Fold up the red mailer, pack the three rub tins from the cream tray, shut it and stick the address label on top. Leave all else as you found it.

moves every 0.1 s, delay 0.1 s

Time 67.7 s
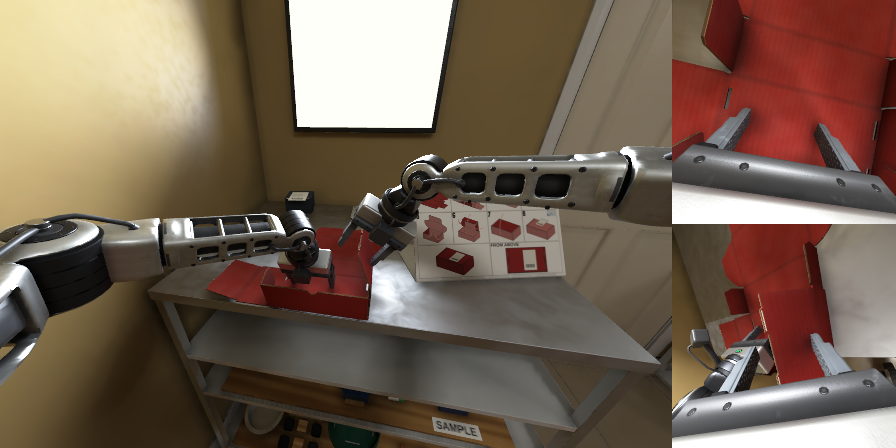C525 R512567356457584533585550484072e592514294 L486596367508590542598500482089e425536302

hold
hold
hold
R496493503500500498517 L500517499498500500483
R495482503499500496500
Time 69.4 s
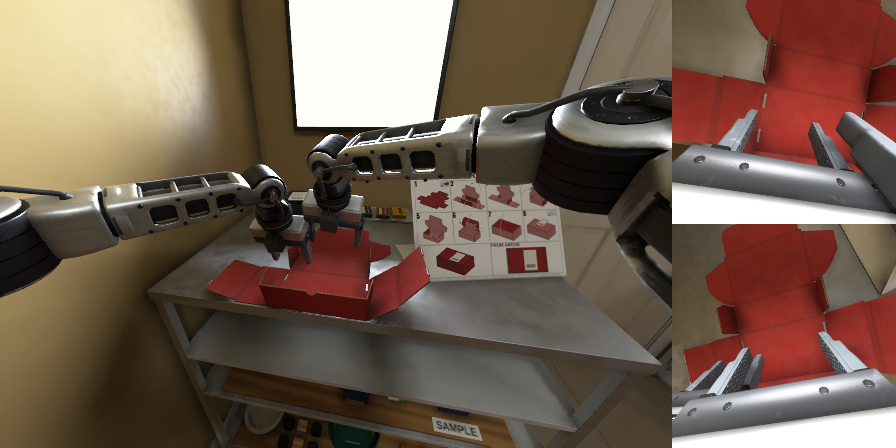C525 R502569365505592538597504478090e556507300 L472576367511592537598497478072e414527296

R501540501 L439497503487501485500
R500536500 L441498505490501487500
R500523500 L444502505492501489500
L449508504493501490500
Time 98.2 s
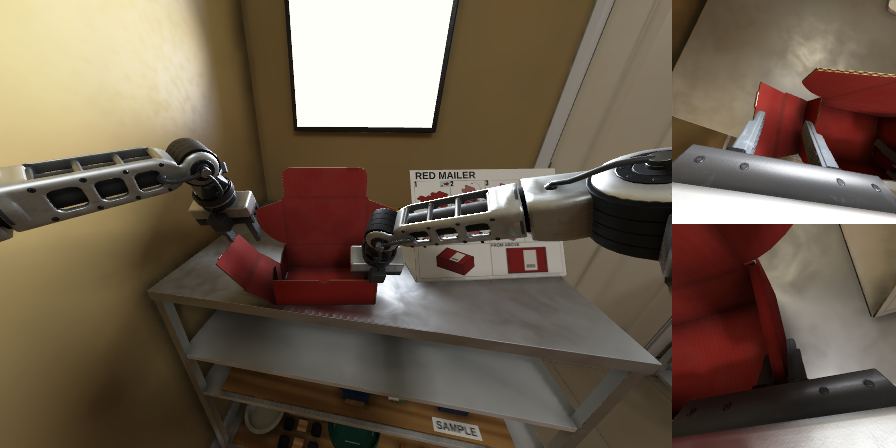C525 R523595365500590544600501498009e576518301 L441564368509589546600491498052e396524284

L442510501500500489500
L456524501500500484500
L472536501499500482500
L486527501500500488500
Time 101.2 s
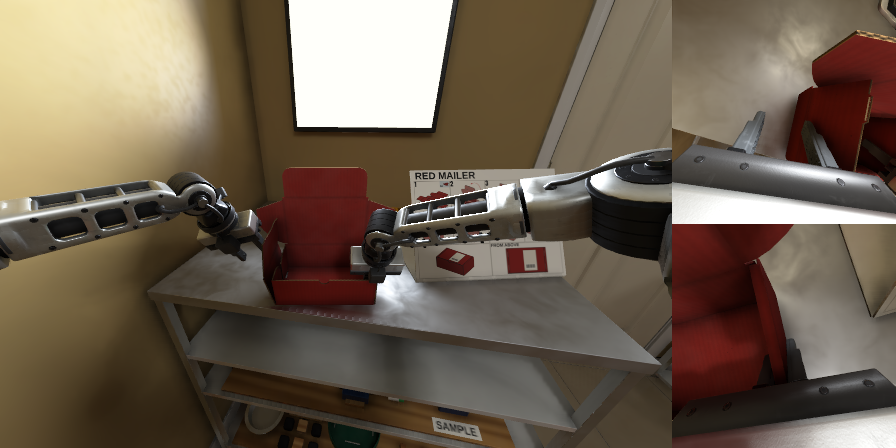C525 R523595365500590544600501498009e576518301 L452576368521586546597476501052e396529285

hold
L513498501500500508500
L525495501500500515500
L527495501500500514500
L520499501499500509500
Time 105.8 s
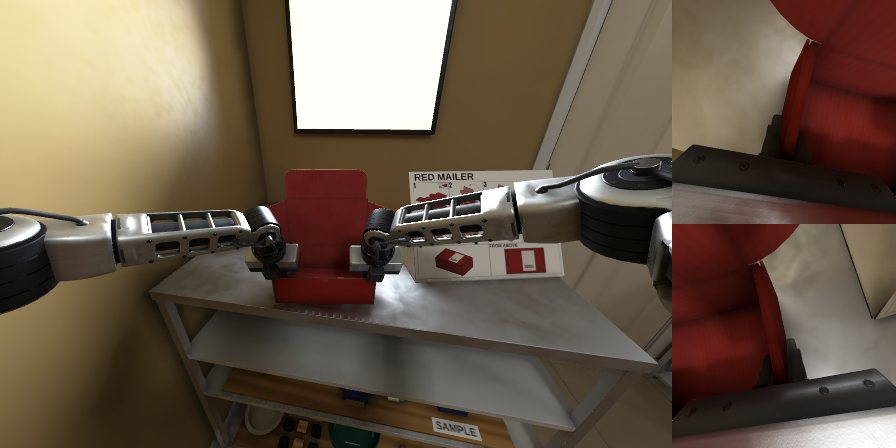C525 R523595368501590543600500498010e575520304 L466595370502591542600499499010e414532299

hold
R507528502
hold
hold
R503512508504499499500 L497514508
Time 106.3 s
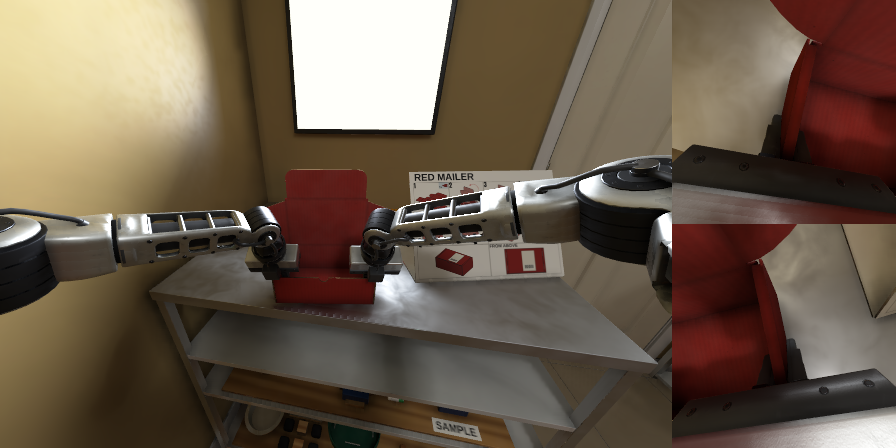C525 R523595368500591542600501498010e575520304 L466595370502591542600499499010e414533299

R500499512 L499500509504501501500
R500495513505500499500 L500497509
hold
L501500500
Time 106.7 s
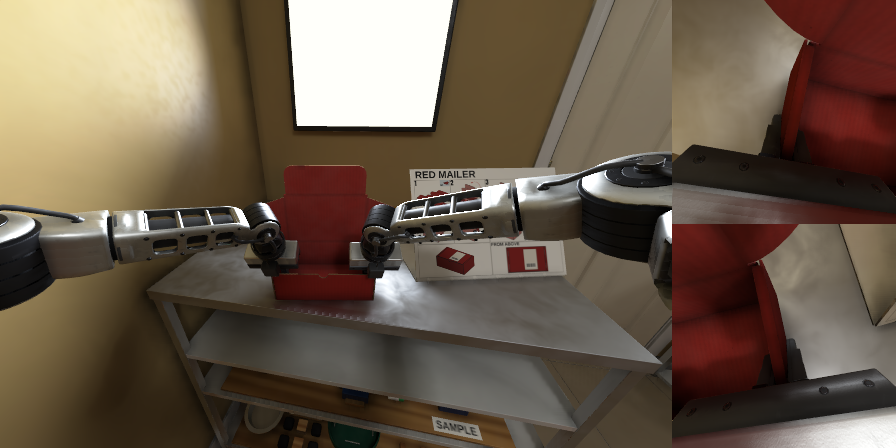C526 R522594368501590544600500499010e575519301 L466593370501590544600500499010e414531297

hold
hold
hold
hold
L500501499
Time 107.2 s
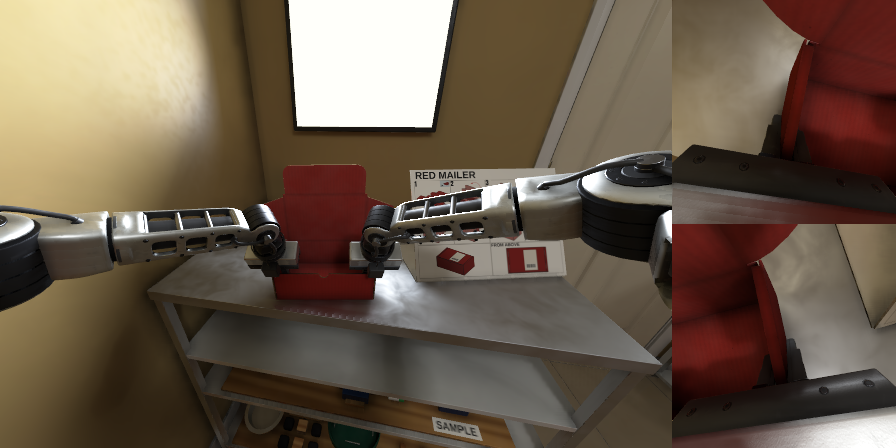C525 R522594369501589546600500498010e575519302 L466594370501589545600500498010e414532297

hold
hold
hold
R500501500500501500490 L500501499500501500490
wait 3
R500493501 L500494500
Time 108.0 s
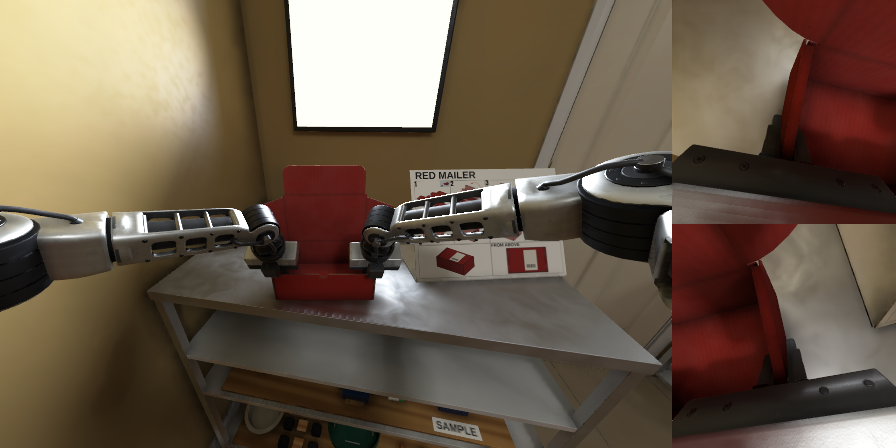C525 R522594369501589545600500498009e575519302 L466594370501589545600500498009e414531297

R500481501 L500482500
R501471501 L501471499
R501468500e502483494 L501468499
R504468494e506481491 L504468494
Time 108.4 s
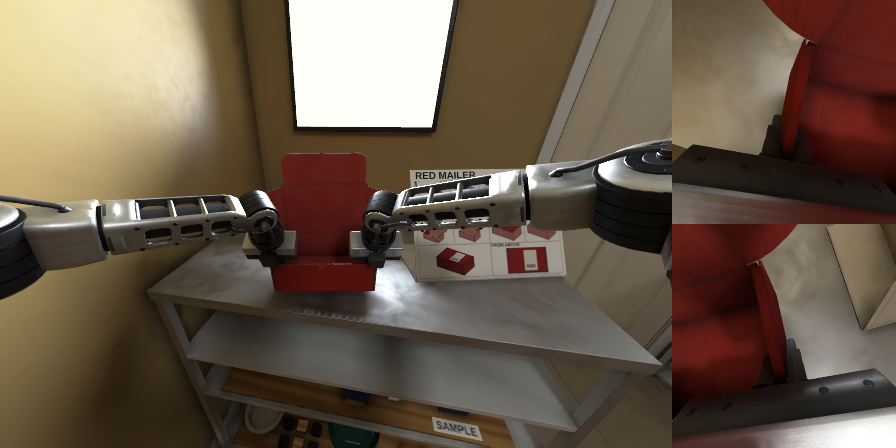C525 R523585369501589546600500499009e576516301 L466585370501589545600500499009e413529296

R510469485500502500500e514480487 L510469486500502500500e499481496
R517473474500503500500e524481483 L517473477500503500500
R523477466500504500500e530481479 L523478470500504500500
R526482461500504500500e533483475 L526482466500504500500
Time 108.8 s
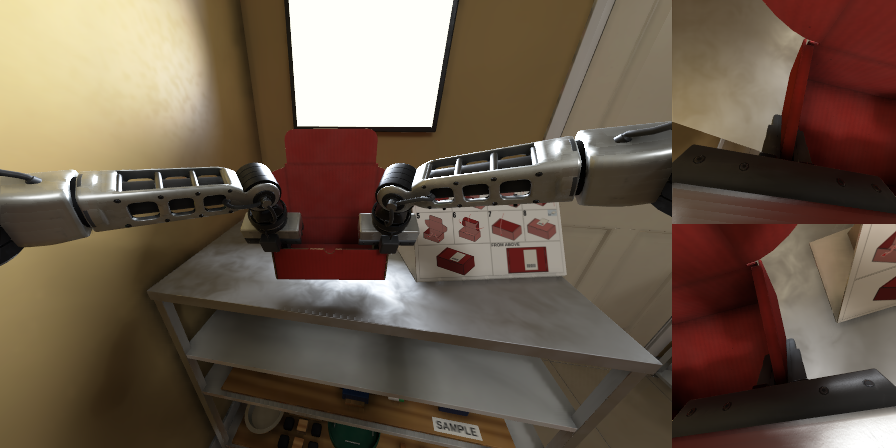C525 R529572359502589546600500496009e585506293 L473572361502589546600500496009e413519294

R527483459500504500500e533486473 L527483465500504500500
R527484460499504500500e531489472 L527485465500504500500
R526487461499504500500 L526487467499504500500
R524491464499504500500 L524491470499504500500
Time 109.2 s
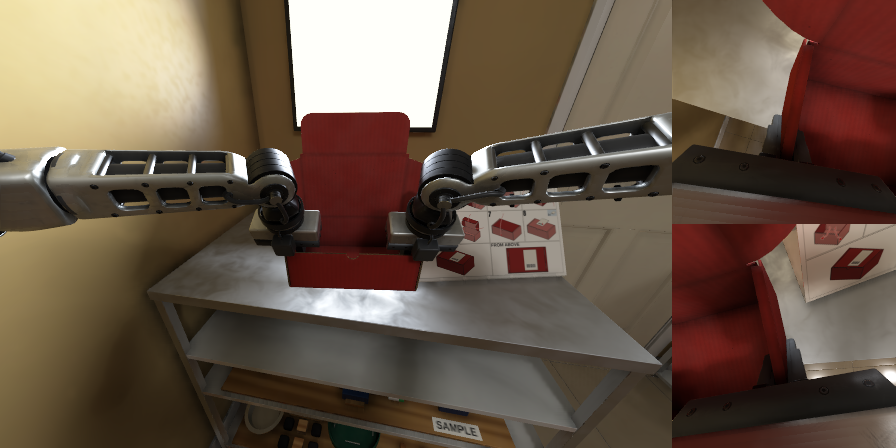C525 R539566344503589546600500493009e596502284 L482566349503589546600500493009e414515294

R521495468499504500500 L521495473500504500500
R519498471500503500500 L519499475500504500500
R519500472500503500500 L519500476
R519501472500503500500 L519500476500503500500
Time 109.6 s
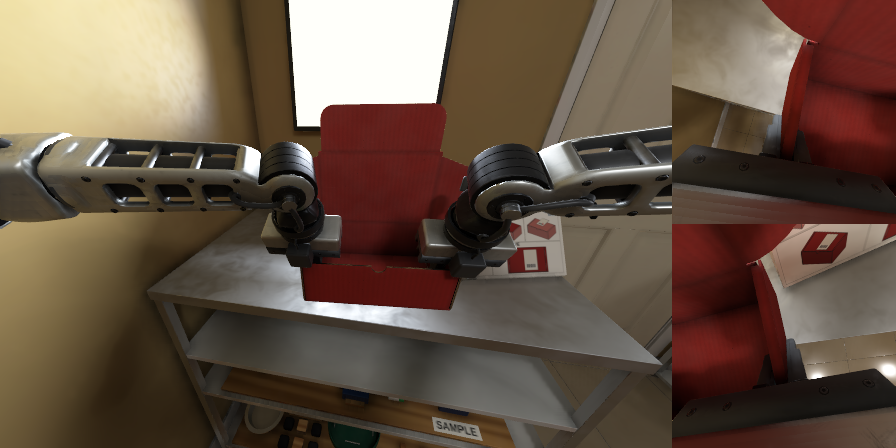C525 R547564331505589546599500489009e606502274 L491564337505589546599500489009e418512294

R518500472499503500500e519505478 L518500476500504500500
R514500478499503500500 L514500481
R507501489
R502501497 L502501498
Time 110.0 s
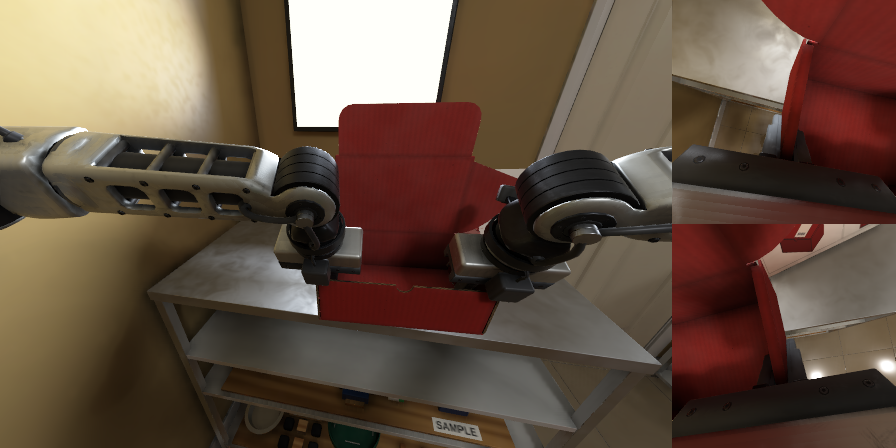C525 R554564320506589545599500486009e615505265 L498564329506589545599500486009e423510295

hold
L500500500
B500500503
B500500512
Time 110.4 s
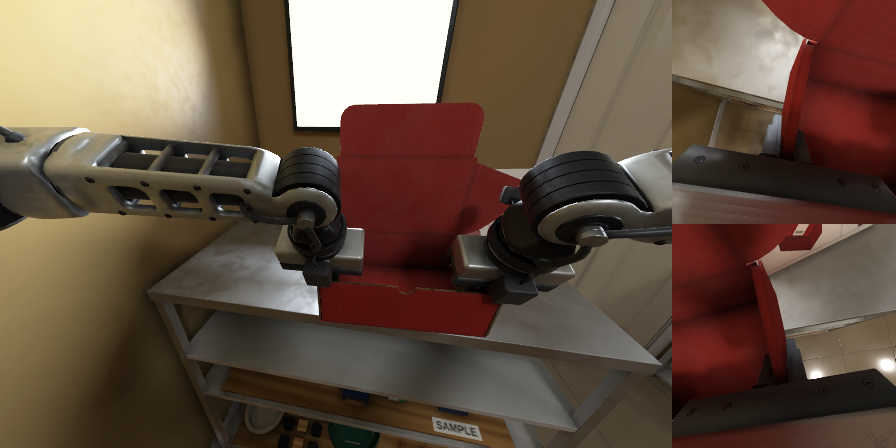C525 R554564320507589545599500486009e615505265 L498564329507589545599500486009e423510295

B500500526
R499500501 L499500500 B500500541
B500500553
L499500500 B500500562
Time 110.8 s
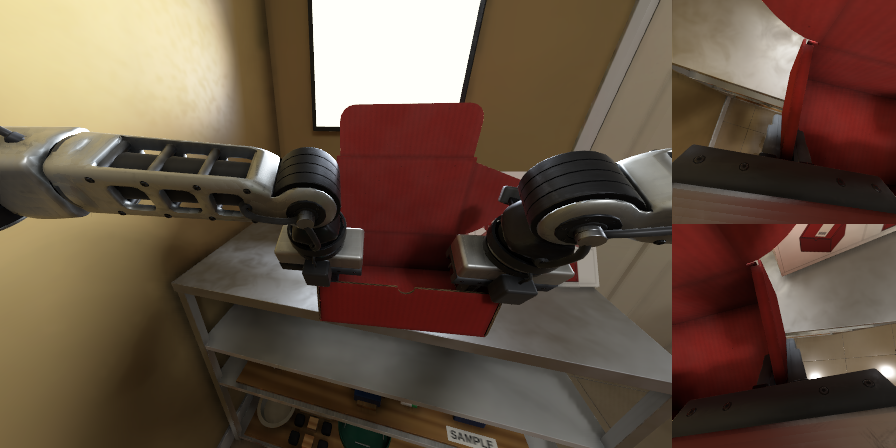C525 R554564320507589545599500486009e615505263 L498564329507589545599500486009e424510297

B500500569
L499500499 B500500574
B500500576
R500500500 B500500575
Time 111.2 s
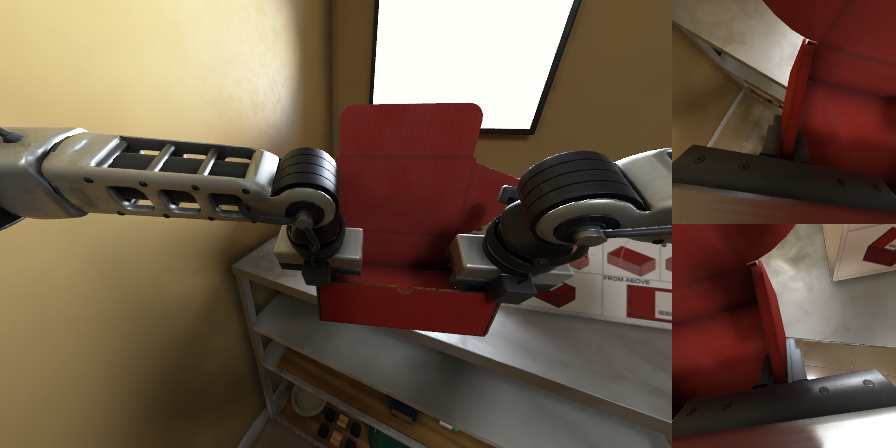C525 R553564320507589545599500486009e614505265 L498564329507589545599499486009e422510295

B500500571
B500500564
B500500555
B500500545
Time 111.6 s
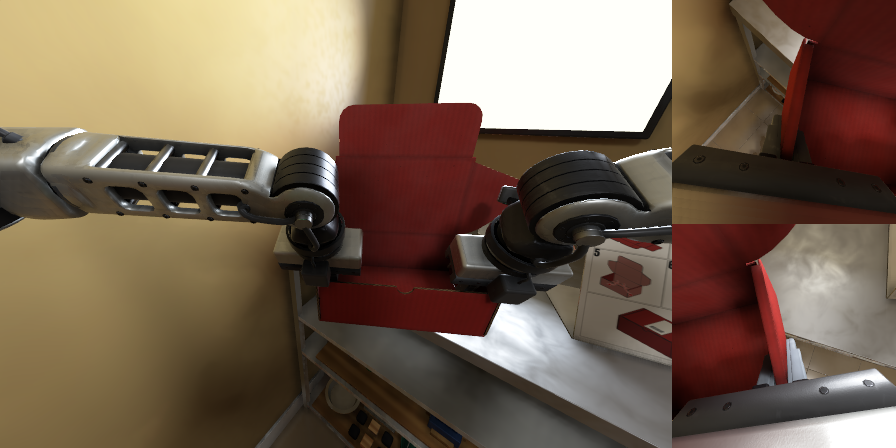C525 R553564320507589545599500486009e615505263 L498564329507589545599499486009e424510297

B500500532
L501499500 B500500518
R502500500 L502499500 B502500503
B509500487
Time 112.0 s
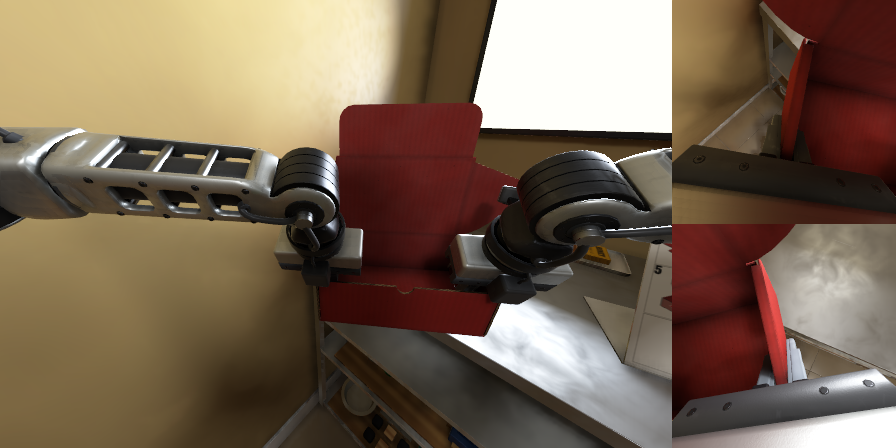C525 R553564320507589545599500486009e614505265 L498564329507589545599500486009e423510295

L501500500 B519499471
R501501501 L501501501 B530499457
R502501501 B539498446
B545498436
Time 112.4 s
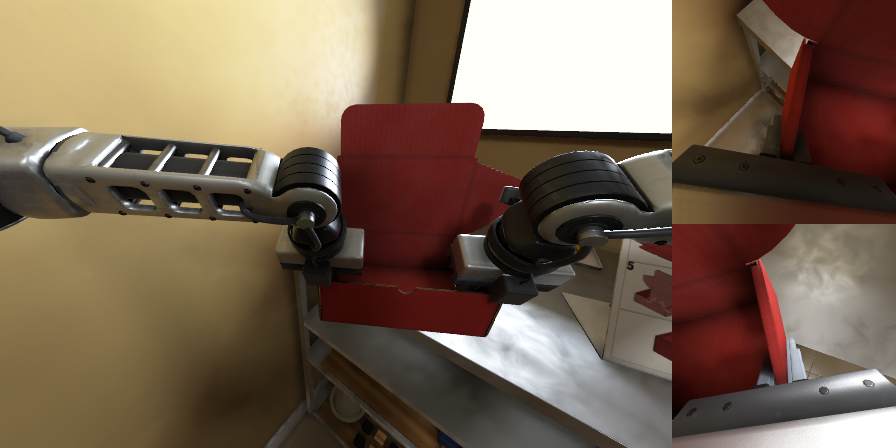C525 R554564320507589545599500486009e614505265 L498564329507589545599500486009e421510292

B549497430
L501500500 B551497427
R501500500500501500500 B550496428
B547497433
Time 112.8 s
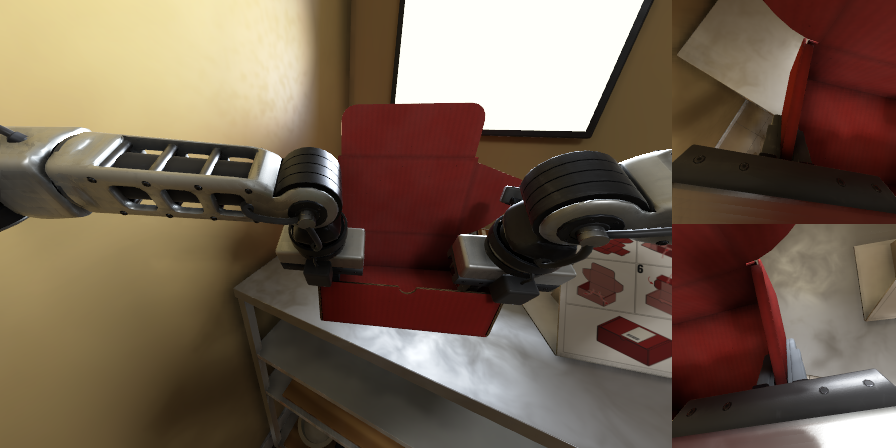C525 R554564320507589545599500486009e614505265 L498564329507589545599500486009e421510290

B541498441
B533498452
B524499465
R500500499 L499499499 B514499480
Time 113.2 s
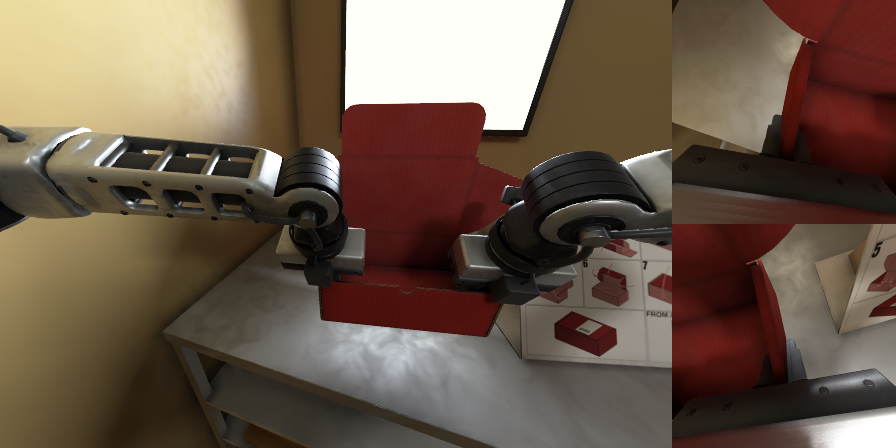C526 R554564320507589545599500486009e614505264 L498564328507589545599500485009e422510293

B504500491
R498499500 L498499499 B499500491
B499500482
R501500500 B500500469
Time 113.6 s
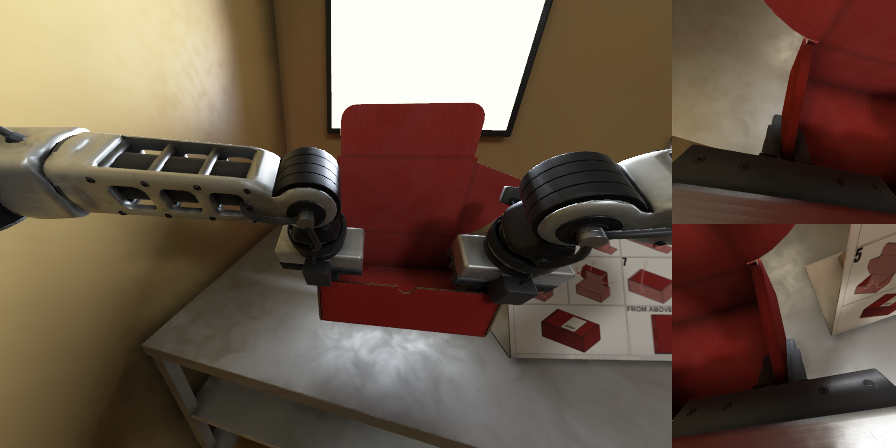C525 R554564320507589545599500486009e614505266 L498564329507589545599500486009e422510295

B500500457
L501500499 B500500448
B501500440
R501500500 L501500500500501500500 B501500432
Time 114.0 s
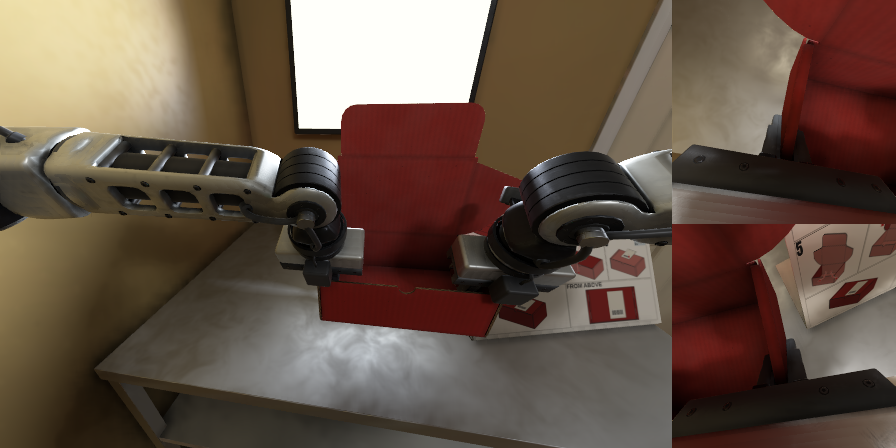C525 R554564320507589545599500485009e614505267 L498564329507589545599500485009e421510294

B500500426
B500500423
B500500421
B500500420
